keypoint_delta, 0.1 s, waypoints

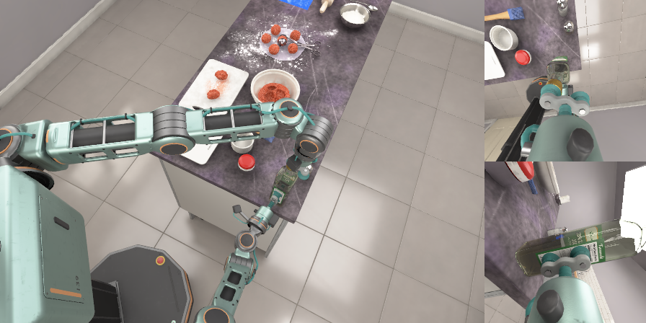R 159 1018 386, 56 0 83, 0 -100 1, 0. L 190 810 393, -1 100 3, 62 3 -78, 0. Camera 2001, 4 89 45, 100 -4 0

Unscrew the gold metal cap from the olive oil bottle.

R500499500499501501499501501 L500512505504499494504501494
